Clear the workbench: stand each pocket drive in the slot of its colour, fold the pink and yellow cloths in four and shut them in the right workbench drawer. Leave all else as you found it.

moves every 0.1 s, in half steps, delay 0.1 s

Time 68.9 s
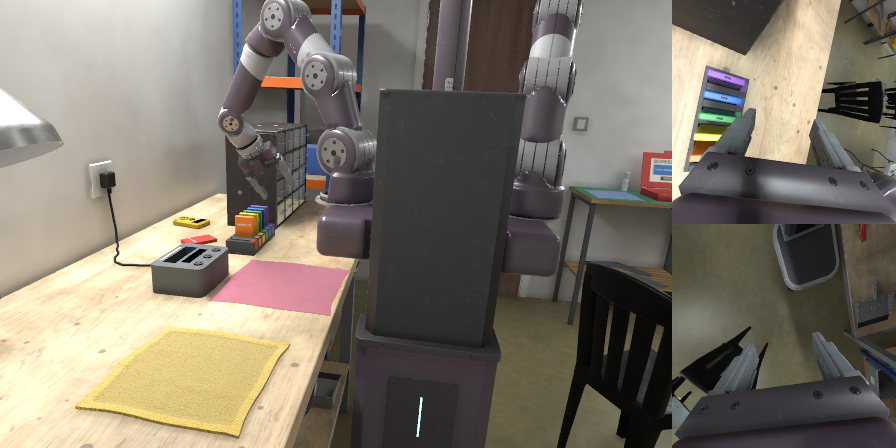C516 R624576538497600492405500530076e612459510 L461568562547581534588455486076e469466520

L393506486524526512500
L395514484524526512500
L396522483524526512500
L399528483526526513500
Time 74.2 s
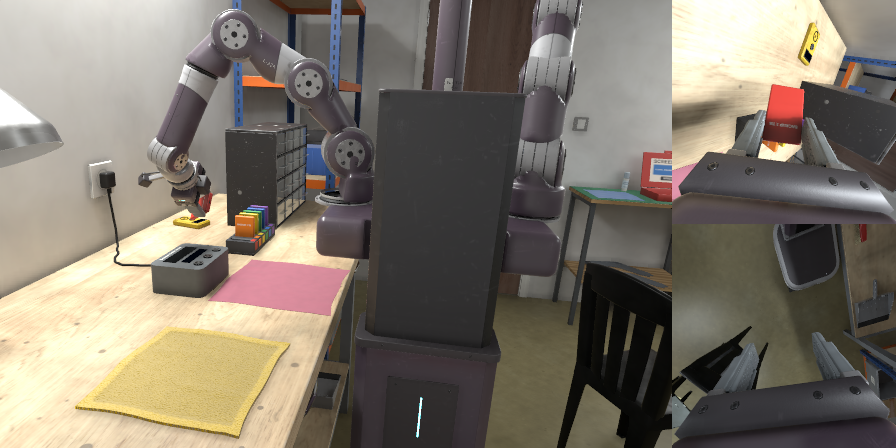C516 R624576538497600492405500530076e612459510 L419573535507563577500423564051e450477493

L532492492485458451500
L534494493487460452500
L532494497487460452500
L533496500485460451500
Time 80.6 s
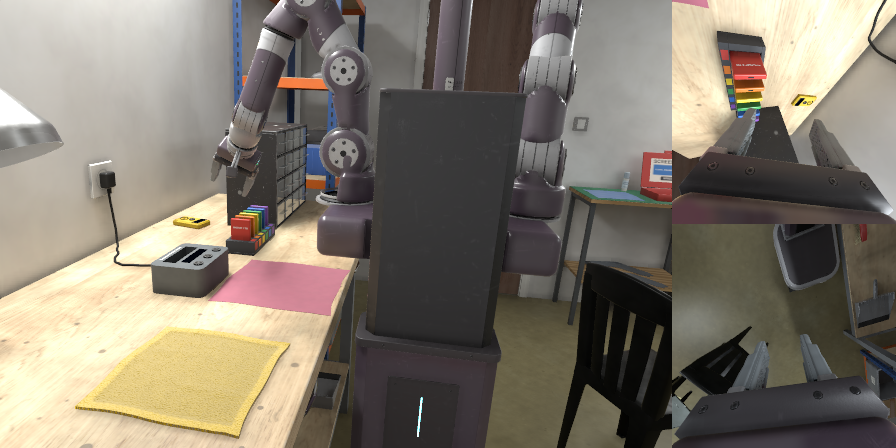C516 R624576538498600492405500530045e612459510 L434561543466577554409458503076e484456502

L541504527480474495500
L560516523477476484500
L577528520471480476500
L587536515466482469500
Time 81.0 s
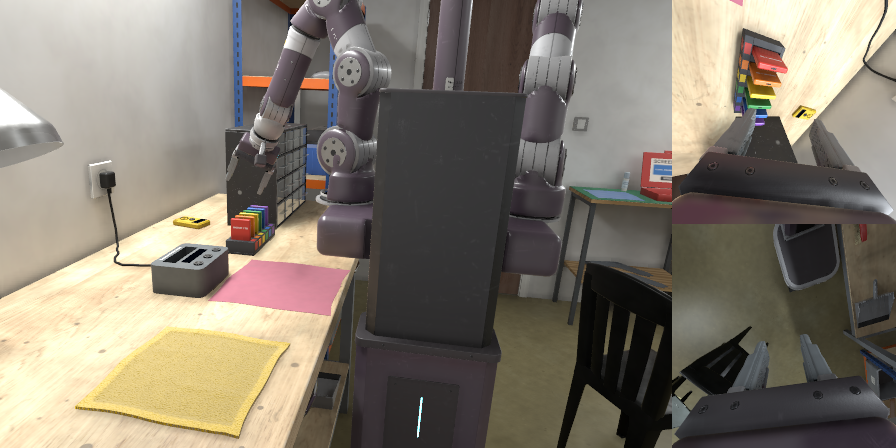C516 R624576538498600492405500530045e612459510 L444563548463587534407463494076e496456504

L595544509463484463500e481500553
L592548504463484460500
L579544500466482460500
L558534496473480464500
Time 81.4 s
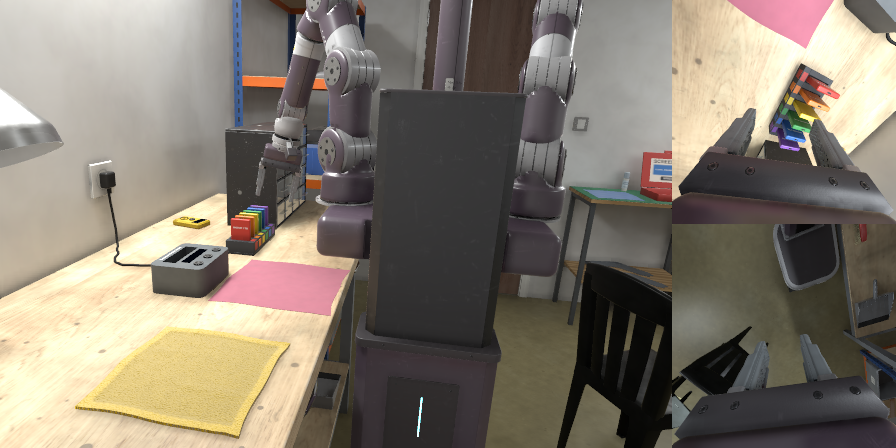C516 R624576538497600492405500530045e612460510 L464572549484599504402485489076e495456513

L534524496482482472500
L514514497491486483500
L503506497497494492500
hold
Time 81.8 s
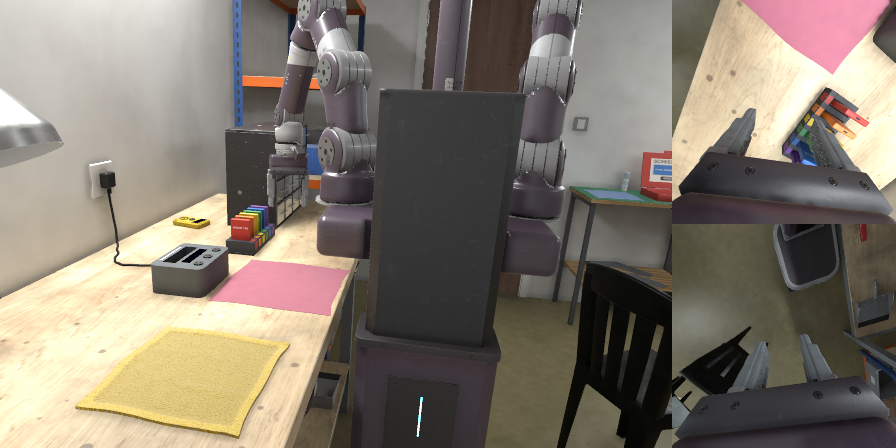C516 R624576538497600492405500530045e612459510 L470576549501600491402499478076e490459523

hold
hold
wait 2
R503498497 L497500497
hold
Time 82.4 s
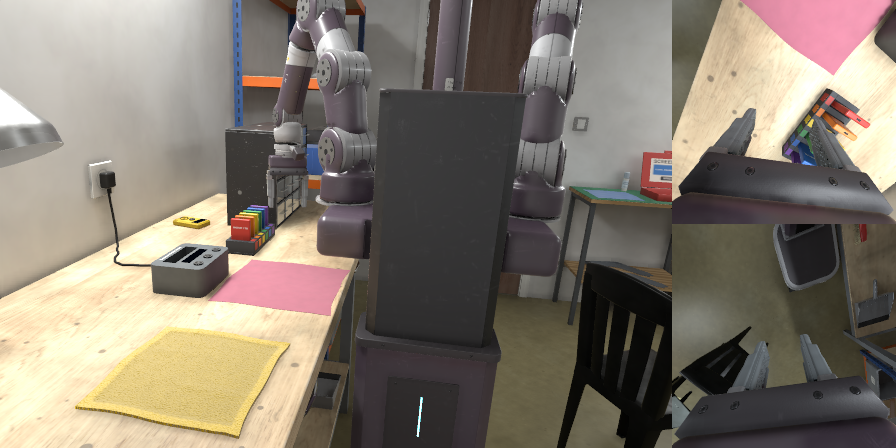C516 R624576538497600492405500530045e612459510 L470576549502600491402500478076e489459523

hold
hold
B500499502
B500497509
R501500499 B499494520
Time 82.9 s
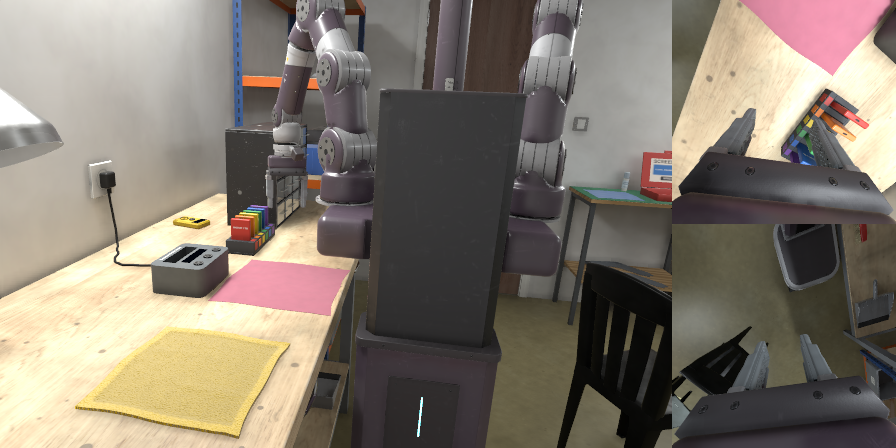C516 R625576538497600492405500530045e612459510 L470577548502600491402500478076e489460523

B498490531
B498487540
B498485549
B498482557
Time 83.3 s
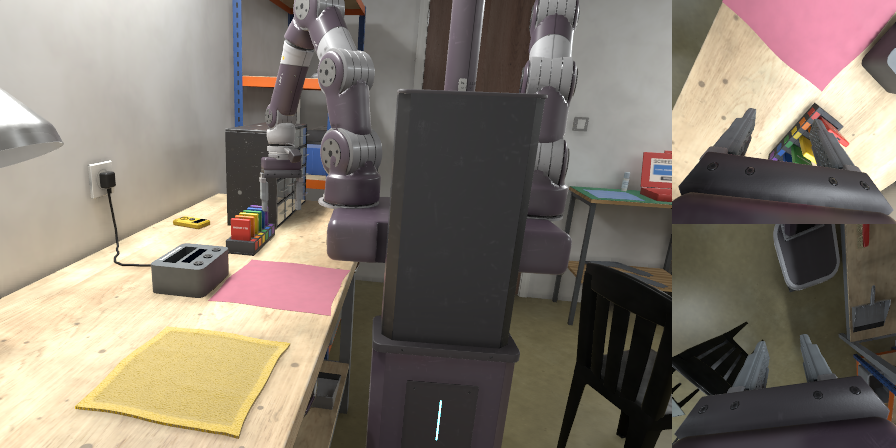C516 R622576544498600492402500520045e613460514 L467577538503600492405500468076e489460517

L501498499 B497479564
B497478571
B497477575
B498475578
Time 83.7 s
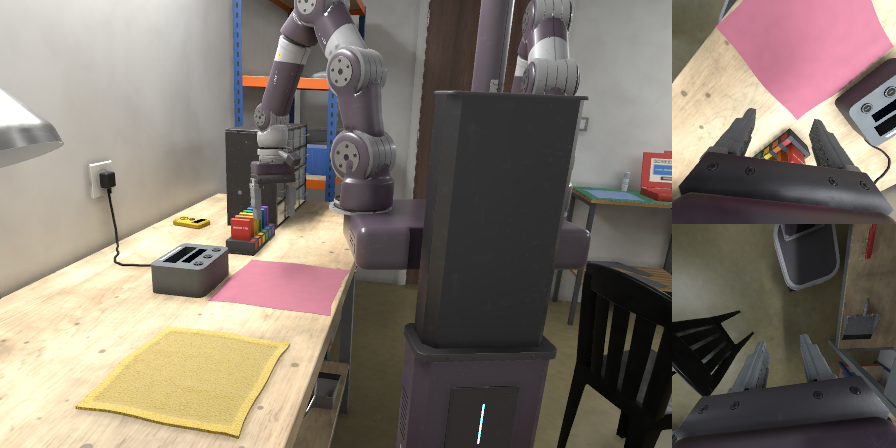C516 R616576554500600492400500500045e612460522 L465576518505600492413500450076e490459502

B497474580
B497474581
B497475580
B498476578
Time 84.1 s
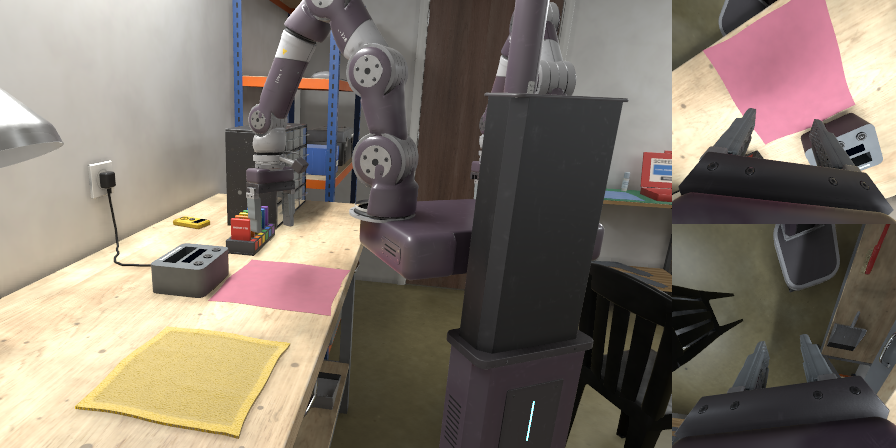C516 R606576565502600492403500476045e610460533 L468576494506600494428500431076e496459485

B498477574
B498478568
B497480562
B497483554
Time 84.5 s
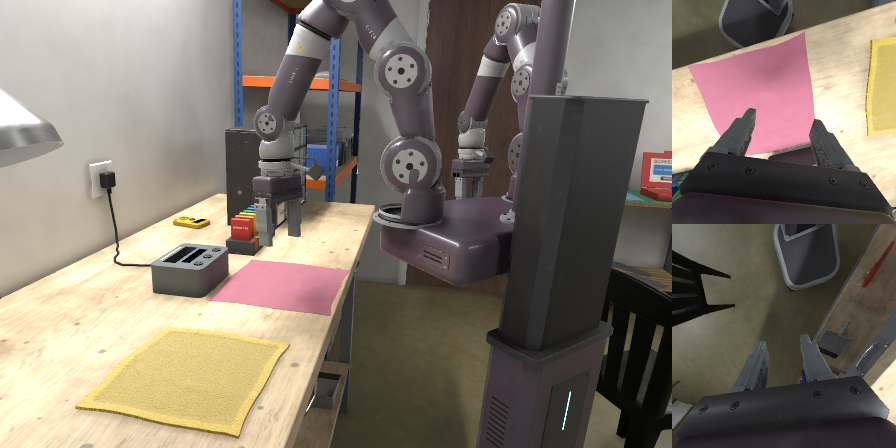C516 R595576573504600492410500456045e605460543 L475576474507600495444500417076e505459470

B498486546
B499489537
B499492527
B499495516
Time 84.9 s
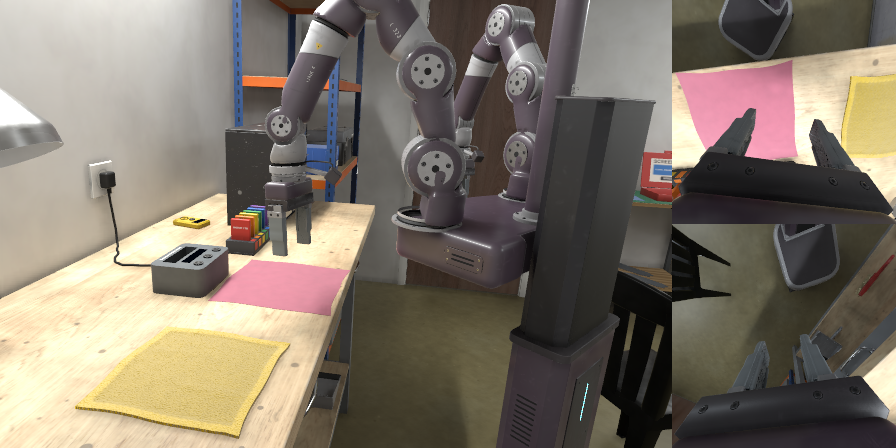C516 R587576576505600493417500445045e601460548 L481576462508600496456500410076e512459462

hold
hold
hold
hold
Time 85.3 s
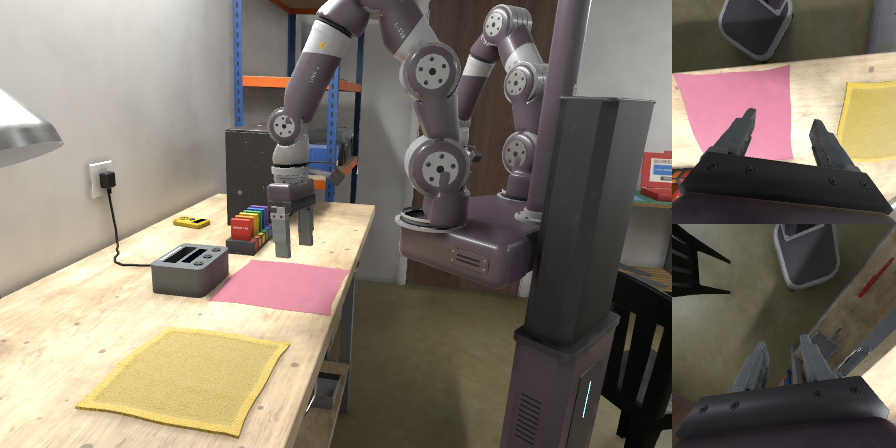C516 R586576576505600493418500443045e600460549 L482576461508600496457500410076e514459460

hold
R501498501503502500500
R497498506511506502500
R489498512521514503500
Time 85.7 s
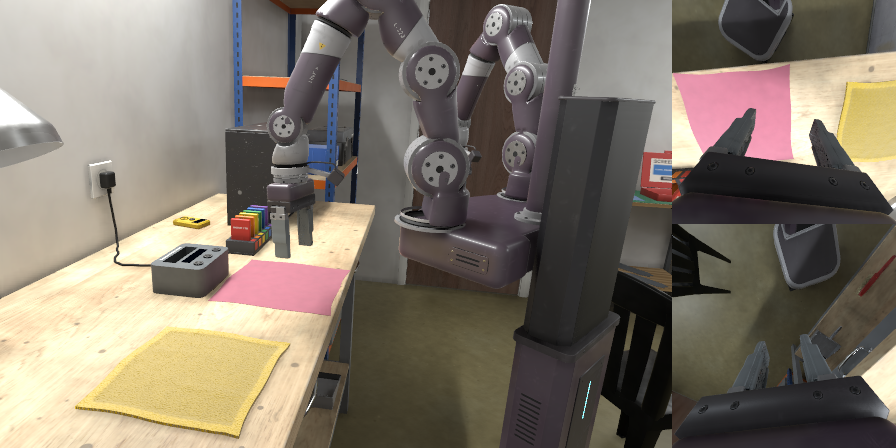C516 R586576577505600495417501444045e600459549 L482576461508600496457500410076e514459460

R472512518530526512500
R458528524532532524500
R453534522525532532500
R457536517518530533500e472516545 Le500502500
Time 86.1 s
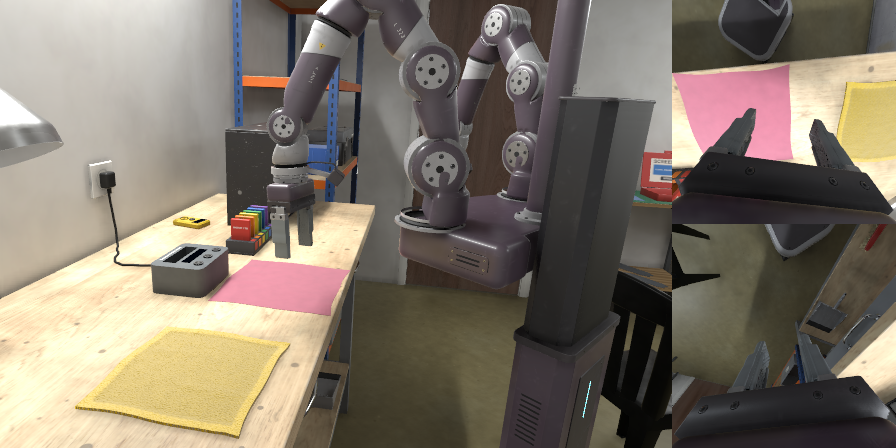C516 R579580581494599515408500462045e599460547 L482576460508600496457500410076e514459460

R458540516513528536500e468528558
R449548510509528544500e468546563
R444554508505526551500e473568565 Le506500500
R439556507501524555500e476588576 Le503498500
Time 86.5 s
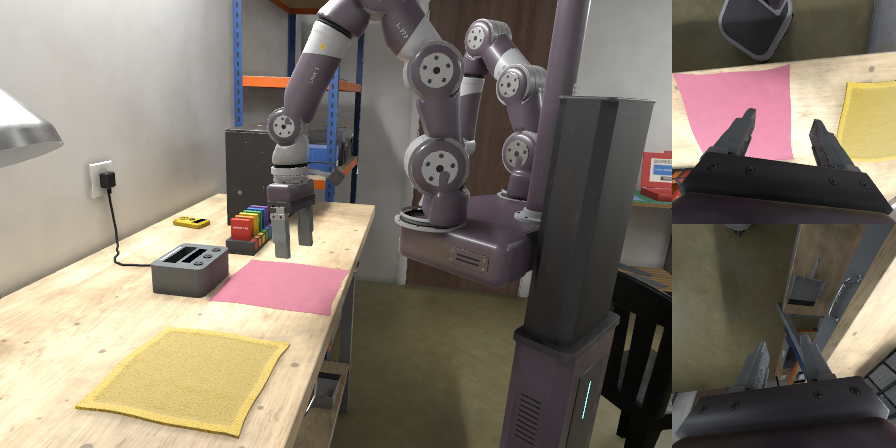C516 R569589584471592527405476481045e592466558 L482576461508600496457500410076e514460460

R438560505497520560500e476608587 Le500498500
R438564502492516561500
R438568499490512561500
R440570497487506561500
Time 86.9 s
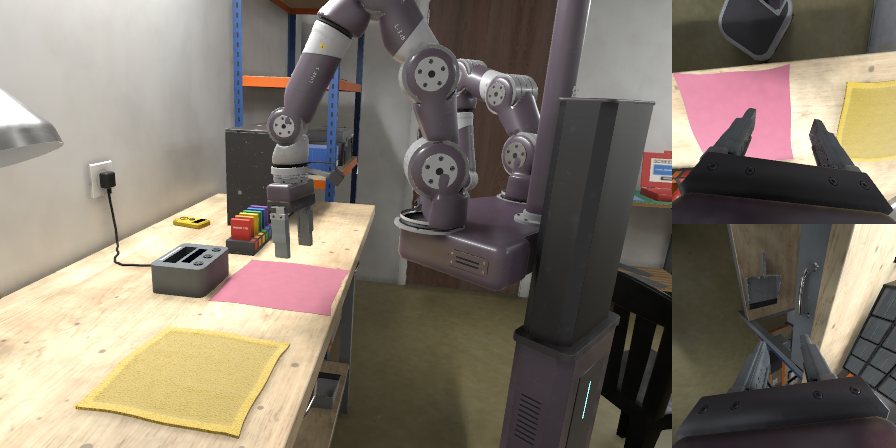C516 R555603585440574529422438495045e587488575 L482576461508600496457500410076e515460460

R446570494485498557500
R456566492485494552500
R468558490485492543500
R481546491488492533500
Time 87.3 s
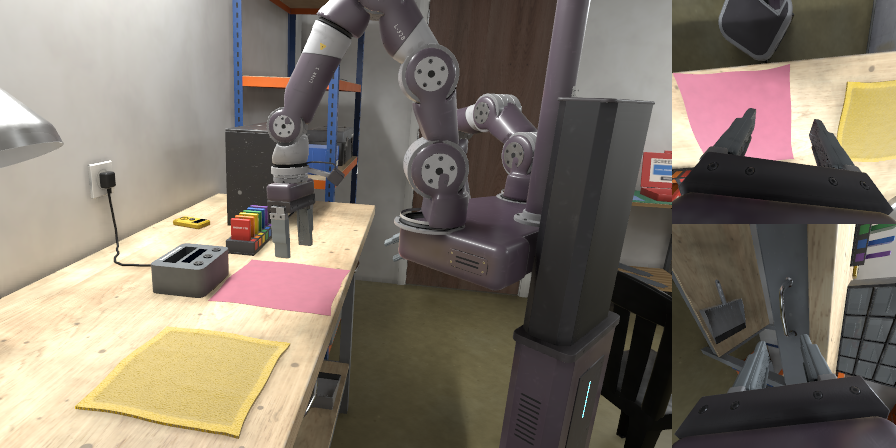C516 R543617584415548521451413503045e586520588 L482576461508600496457500410076e515460460

R491530495491494522500
hold
R501504499500500503500
R501500499
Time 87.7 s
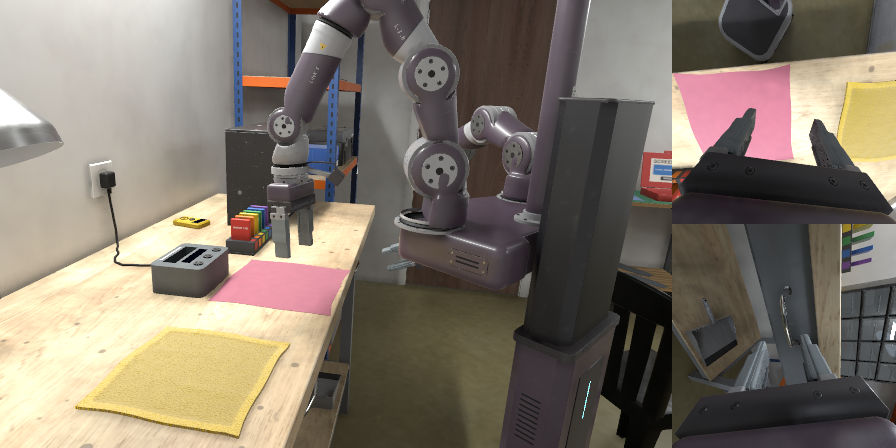C516 R541623584409538515463407507045e589535590 L482576461508600496457500410076e515460460

hold
R490502502
R461514507
R434524512
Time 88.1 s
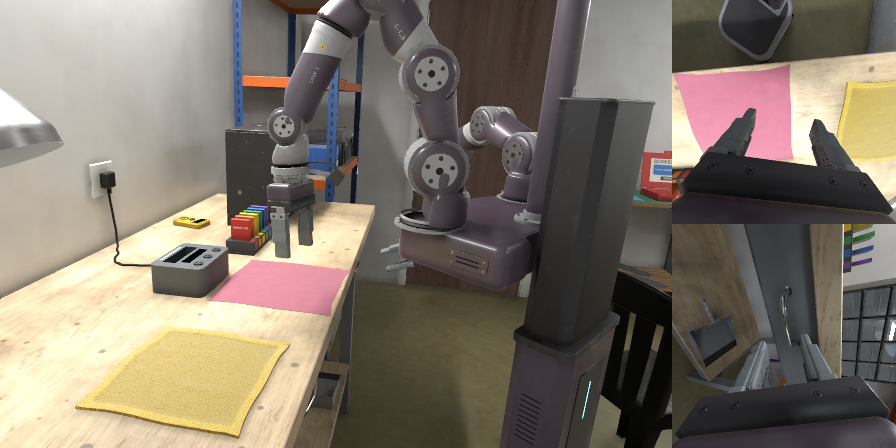C516 R539624584408537516463407506045e588536590 L482576461508600496457500410076e515460460

R423526513
R425526513
R437524512501500499500
R451520509
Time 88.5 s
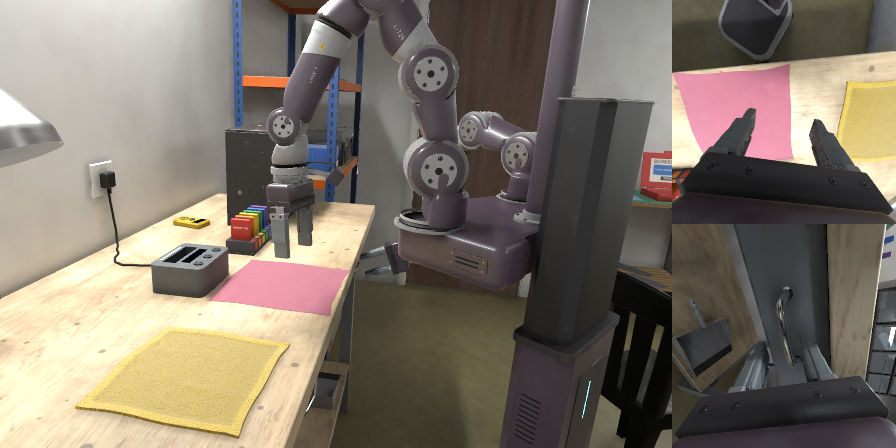C516 R522630587408537515464407506045e575540584 L482577461508600496457500410076e515460460

R468512505
R480506504
R493502502
R500500500
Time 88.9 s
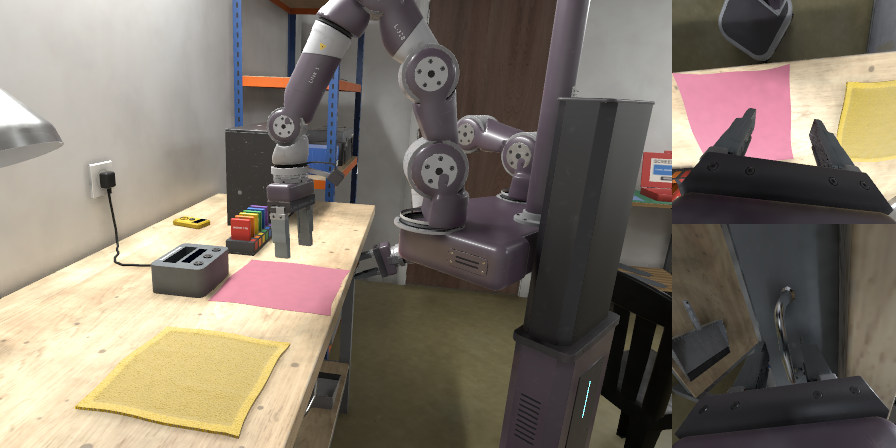C516 R516632588409537516463407506045e569542581 L482576461508600496457500410076e515460460

hold
hold
R501498499500500500460
R501498499500500500460
R501498499500500500464
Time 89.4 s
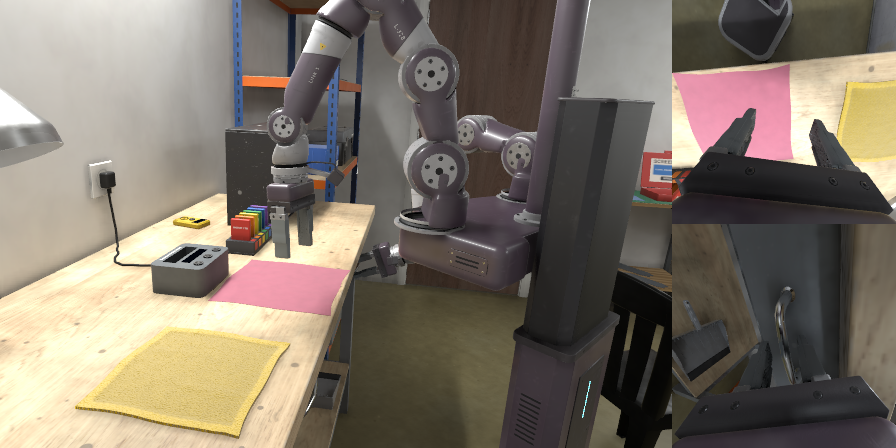C516 R516632588409537516463407506021e569542580 L482576461508600496457500410076e515460460

hold
R508502500
R520502496
R537502493
R562502489
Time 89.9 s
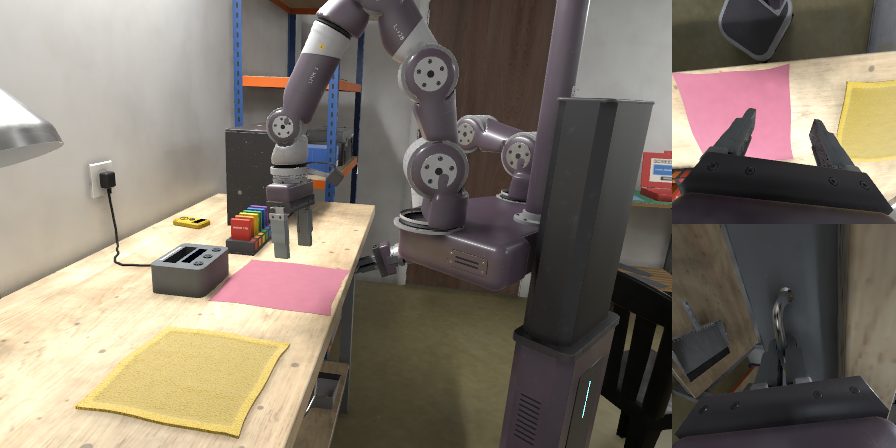C516 R516632588408537516464407506011e569542581 L482577461508600496457500410076e514460460

R586502484
R603500481
R607500482500500500500
R611500480
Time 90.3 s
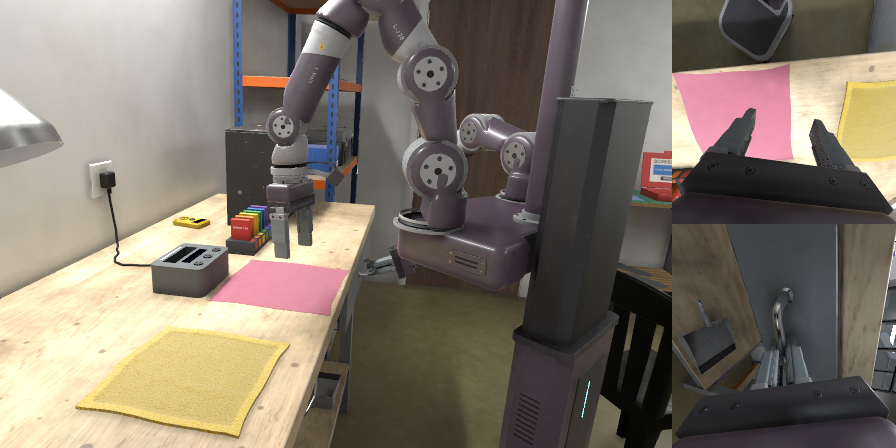C516 R532632585408537515463407506011e581543587 L482576461508600496457500410076e515460460

R614500480
R614498480
R614498480
R608498480503502500500
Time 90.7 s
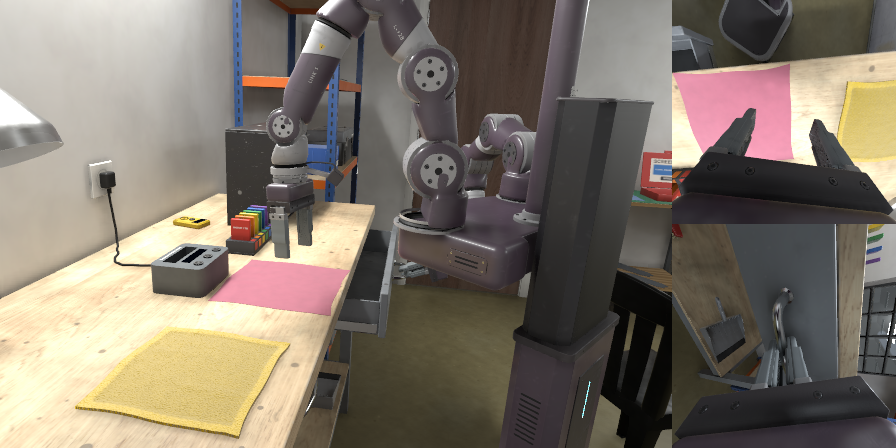C516 R556632581408537514463407507011e609545593 L482576461508600496457500410076e515460460

R600496484
R584496486
R565496489
R542496493
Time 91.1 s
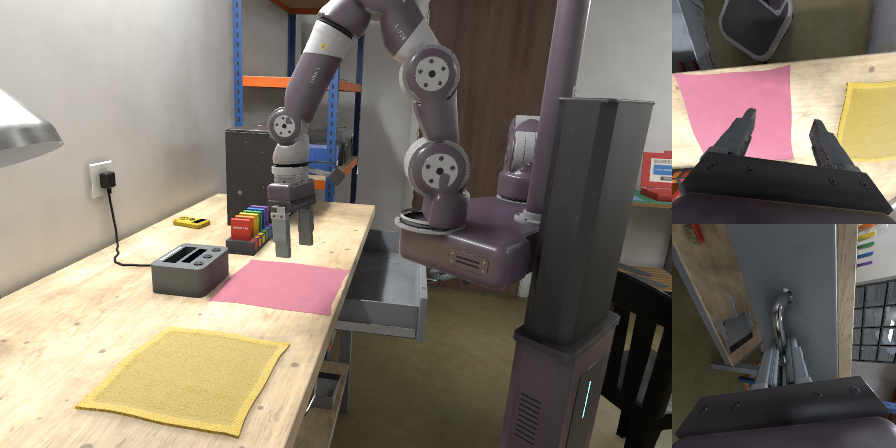C516 R578632578408538514463407507011e640546589 L483576461508600496457500410076e515460460

R525496496
hold
hold
hold
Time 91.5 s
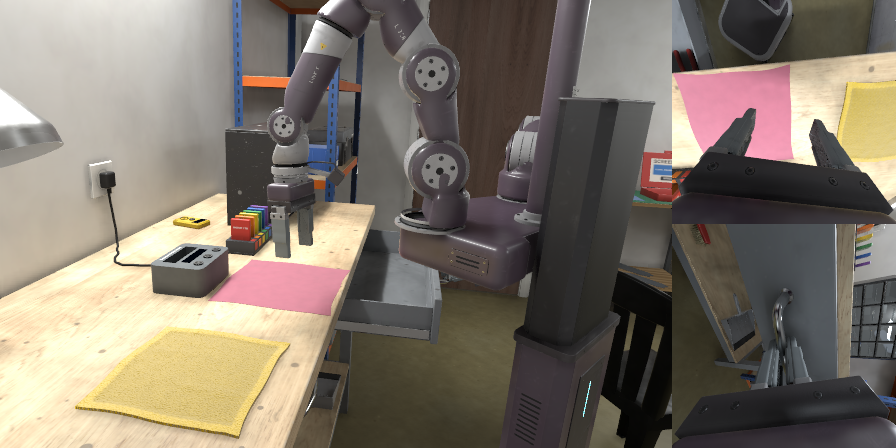C516 R585632577409538514463407507011e648546586 L482576461508600496457500410076e515460460

R503496500503502500534
hold
R501498499
hold
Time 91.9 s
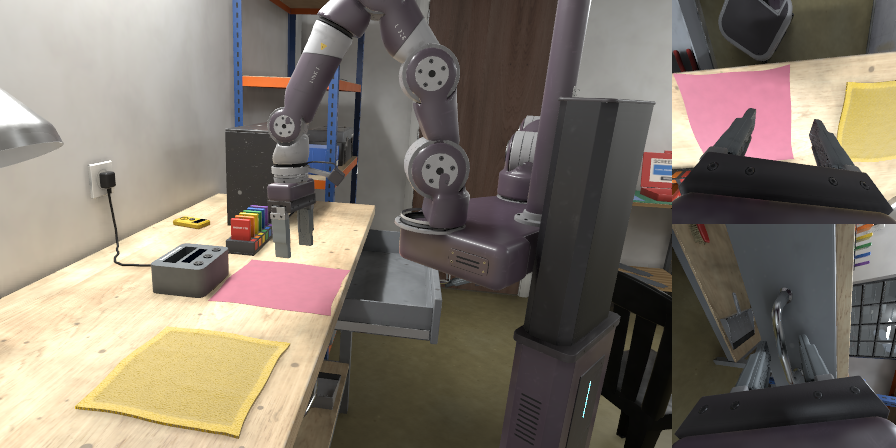C516 R585632577409538515463407506045e648545585 L482576461508600496457500410076e514460460

R507496498
R524490495
R537478493504500498500
R541460494512500492500
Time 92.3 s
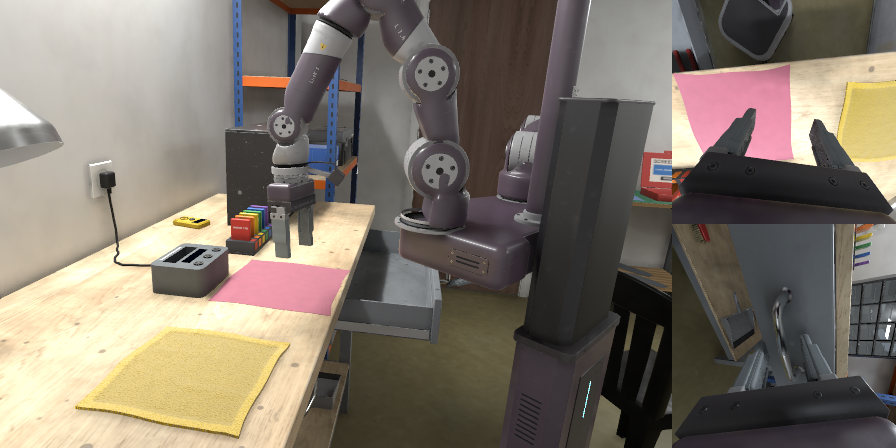C516 R587631576409538516463407506045e651544584 L482576461508600496457500410076e514460460

R532444497523496484500
R510436504537488472500
R490434510544482464500
R479442514545476463500
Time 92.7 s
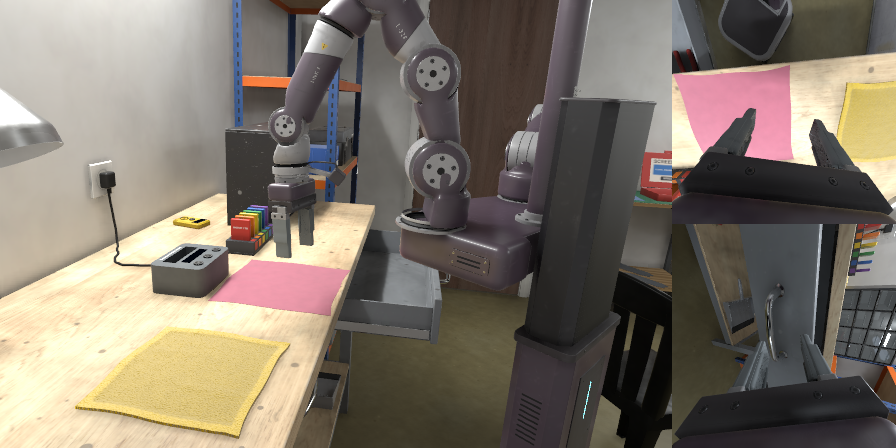C516 R594621576413546520452413489045e656529581 L483576461508600496457500410076e514460460

R475450515545470463500
R472458515545468466500
R468462517544468467500
R464466518543466466500
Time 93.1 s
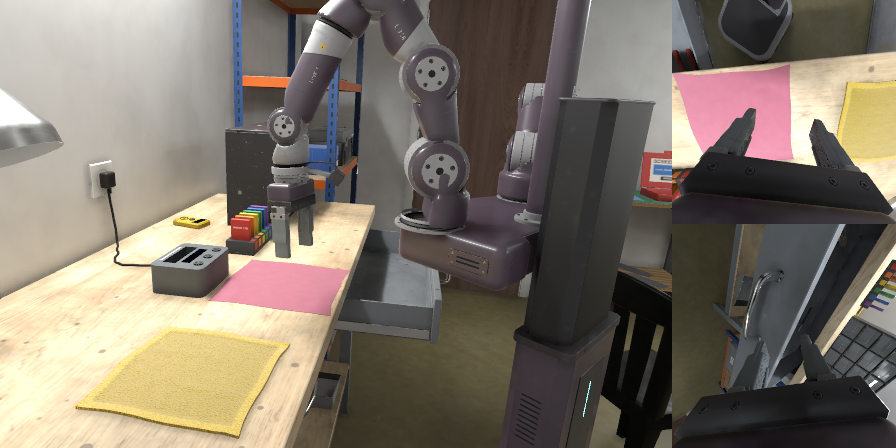C516 R588610580424561522437439452045e640508582 L482576461508600496457500410076e515460460

R460468517544466464500
R452468516542466463500
R448468515540468463500
R441468511535470465500
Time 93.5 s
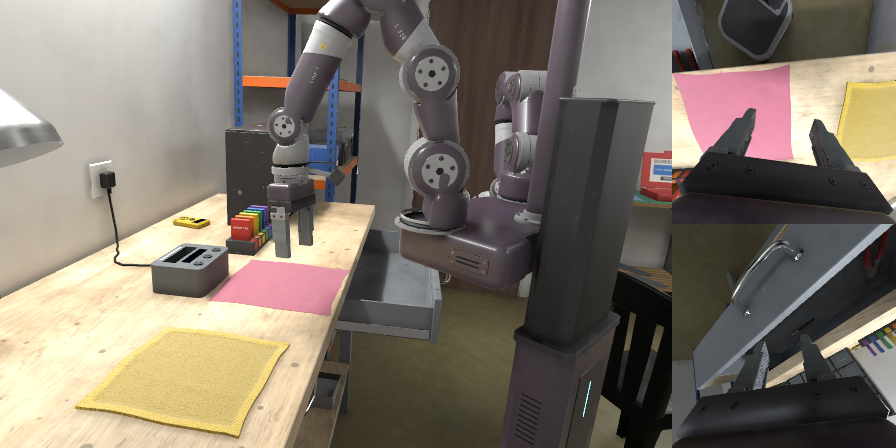C516 R579603583437573526442476422045e617493577 L482576461508600496457500410076e515460460

R437470507530472465500
R435470497524476465500
R433470487516478465500
R431468474506480462500
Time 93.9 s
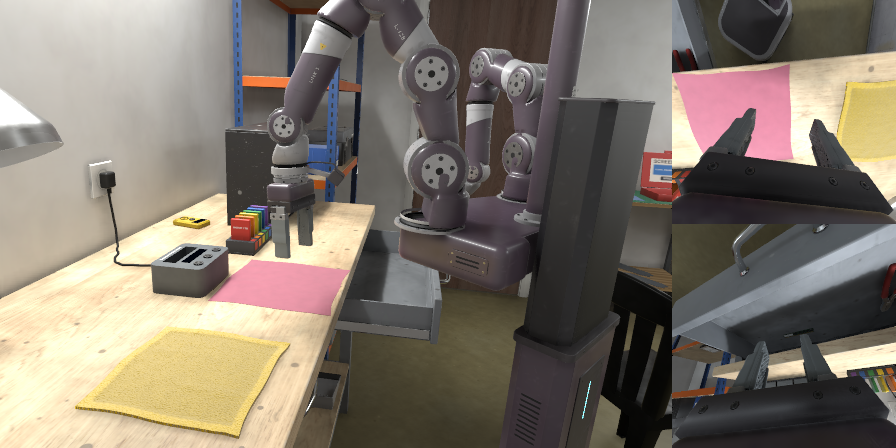C516 R566596585451582532458510410045e597481562 L482576461508600496457500410076e515460460

R436468463496482463500
R447472457489486471500
R460478458486490476500
R464480456482490478500e475484480
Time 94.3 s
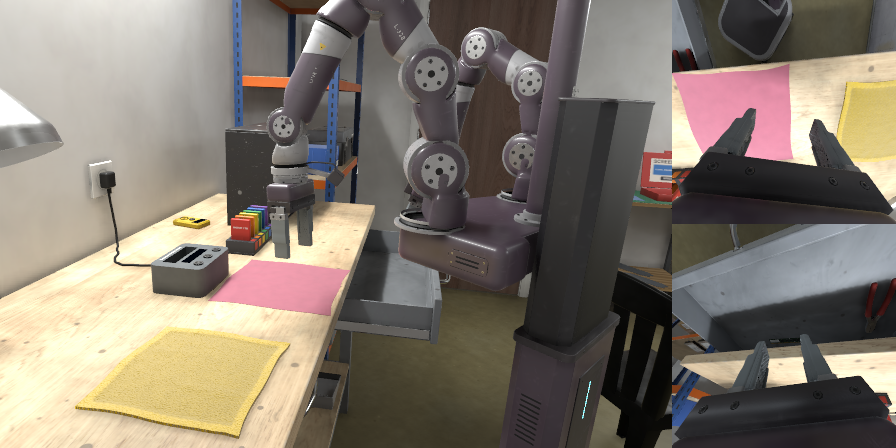C516 R552590577470592526474518405045e588472546 L482576461508600496457500410076e515460460

R465476446476492473500e463480487 Le492496500
R466472436475494466500
R478480444478496468500
R490488464482500475500
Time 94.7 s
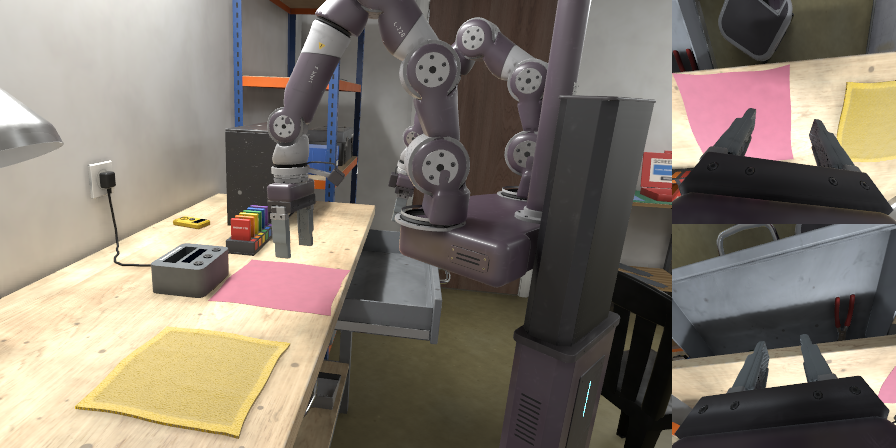C516 R544584566488599509482507402045e581468542 L482576461508600496457500410076e513459460

R499496483
R503500497496502496500
hold
R503500503500500500500
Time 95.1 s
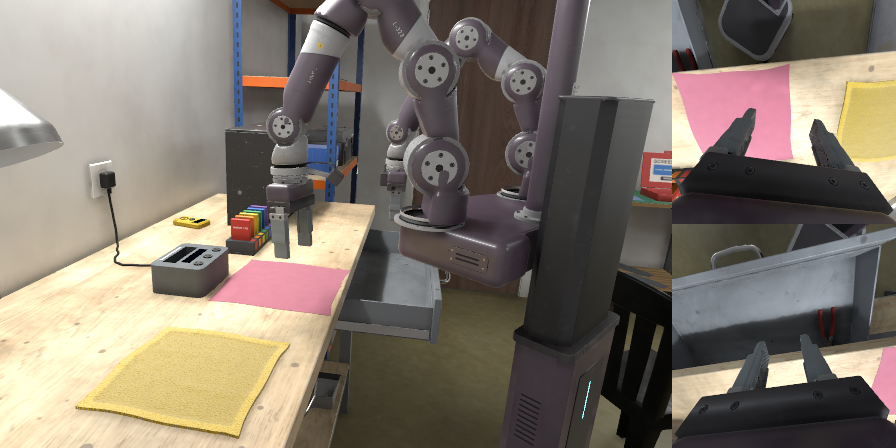C516 R542583560500600501483501401045e578469541 L482577461508600496457500410076e514459460

hold
hold
hold
B498505506
B495514516
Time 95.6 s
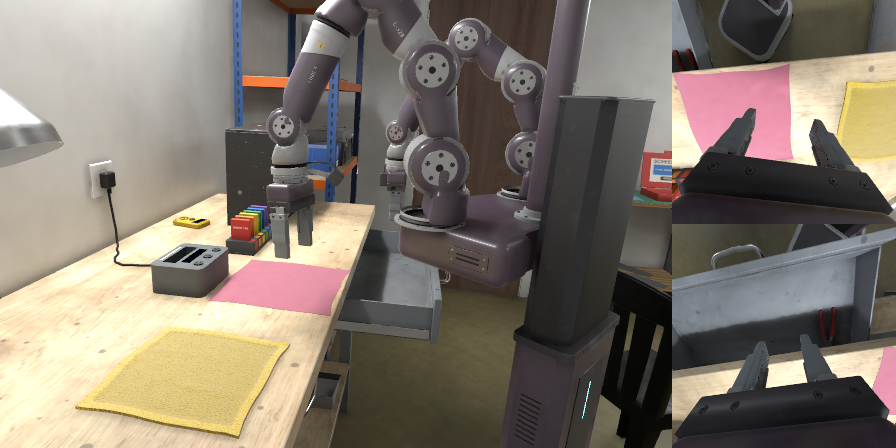C516 R542583560500600501483501401045e577469541 L482576461508600496457500410076e514459460

B491524527
B488534538
B484542548
B481549556
